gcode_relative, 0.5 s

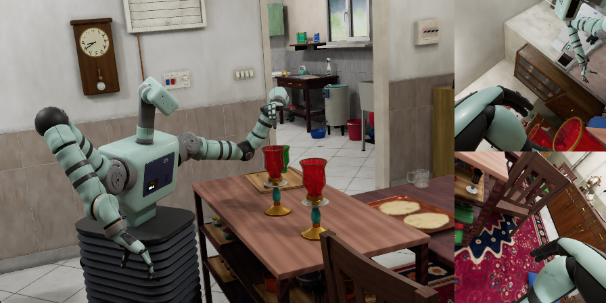R 353 -436 84, -9 1 -100, 100 1 -9, 81, tips 13 -10 103, 18 89 104, 3 90 105. L 447 374 349, 21 -59 -78, -19 75 -63, 61, tips 13 -2 104, 18 -76 105, 3 -76 105. Base. Camera 1194 -1358 683, -48 85 -23, 88 47 -9

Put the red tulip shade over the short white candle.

M2
